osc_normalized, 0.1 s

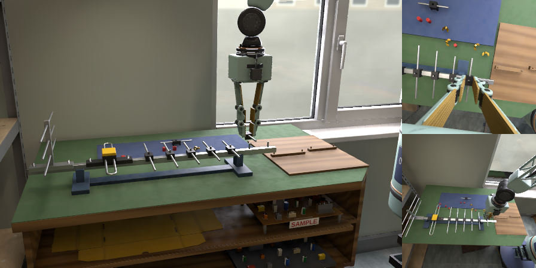R 595 -221 936, 0 0 -100, -100 -2 0, 23. Base. Camera 1046 933 1293, -23 -93 -29, -97 24 0

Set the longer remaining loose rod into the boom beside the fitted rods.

[-0.009, 0.022, -0.034, 0.002, -0.009, -0.007, 1.00, 0.000, 0.000, 0.000]
